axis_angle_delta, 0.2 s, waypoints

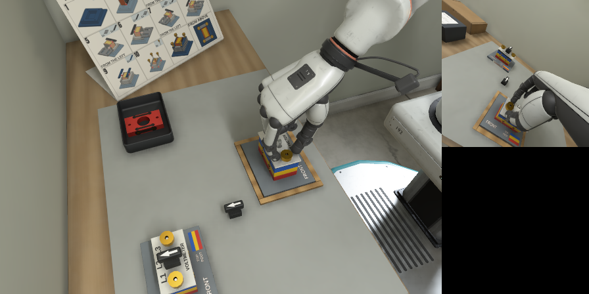R 488 -48 909, 0 0 -100, 100 2 0, 7, tips 28 47 176, 28 93 179, 8 57 91, -14 53 84, -29 54 77. Camera 712 295 1426, -15 -59 -79, -95 30 -5

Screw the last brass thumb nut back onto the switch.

position: 0.4 -1.0 0.1; rotation: -0.03 -0.02 1.00 6.1; gripper: 1.1; thumb: -0.6 -0.4 0.0; index: -0.1 0.0 -0.1; middle: 0.0 0.0 0.0; ring: 0.0 0.0 -0.1; little: 0.1 0.0 0.0
